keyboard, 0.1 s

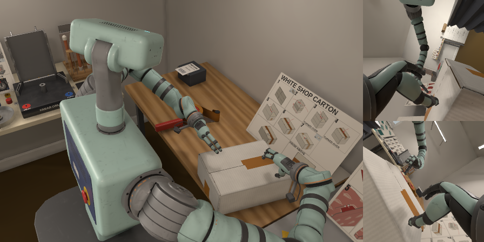R 305 838 775, -16 82 55, -52 -54 66, 60, tips 13 3 105, 18 75 105, 3 75 105. L 118 835 856, 59 69 -41, -14 59 79, 62, tips 13 -2 104, 18 -76 106, 4 -77 106. Base. Camera 997, 0 64 77, 100 0 0

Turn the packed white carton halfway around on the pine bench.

R> d23 w11 e3 x1 L> a22 r1 s10 k1 e2 j1
